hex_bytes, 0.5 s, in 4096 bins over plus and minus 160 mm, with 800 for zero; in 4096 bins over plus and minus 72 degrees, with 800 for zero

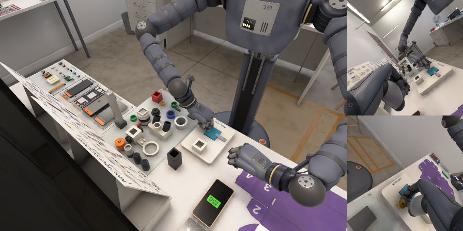R 92 713 561, 1 100 0, 92 -1 -39, 0, tips 5 53 116, 22 57 125, 5 57 125, -10 43 56, -22 41 51. L 170 607 336, -33 86 38, 57 50 -65, 0, tips 21 -44 80, 18 -47 124, 6 -44 74, -10 -40 66, -22 -39 60. Base. Camera 754, -4 75 66, 100 5 0

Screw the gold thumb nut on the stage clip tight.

8037FC803800800800B8A79F5938FB8449A487C8149978888057EA86A8017E6856800800800800800800FFF8008008008008008008008008008008008008008008007FC8007FF
